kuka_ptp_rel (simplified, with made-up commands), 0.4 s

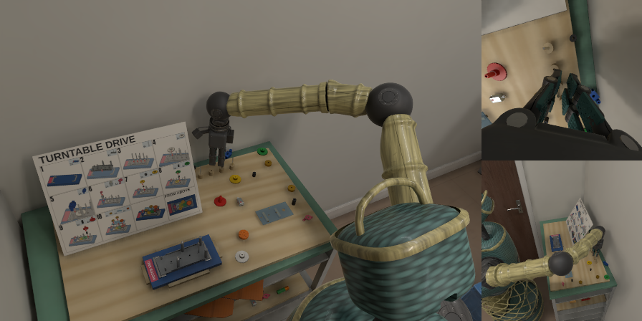R joints 119 18 55 86 -59 -70 -9, 818 -2 74, 0 0 -100, 89 -45 0, 13. Torso joints 484. Camera -80 359 1059, 63 -32 -71, -37 -92 8

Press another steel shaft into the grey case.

PTP_REL {A1 -0.01, A2 0.02, A3 -0.01, A4 0.05, A5 -0.01, A6 0.04, A7 -0.01}
GRIP(0.3)
